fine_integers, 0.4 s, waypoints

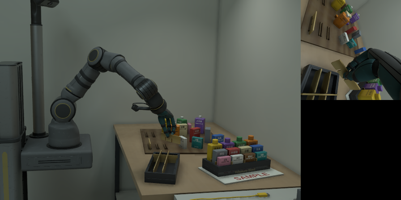R 460 -236 116, 16 -12 -98, 74 67 4, 0, tips 13 34 105, 17 47 105, 3 47 106. Base. Camera 120 -1564 470, 19 97 -16, 98 -19 2
46046,-23614,11644,12081,26908,-646,0,1278,3431,10500,1725,4692,10539,287,4653,10561,0,0,0

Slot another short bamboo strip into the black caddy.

42762,-30527,10487,6337,28710,-124,0,1290,3907,10357,1794,4501,10477,306,4532,10471,4,6,-3
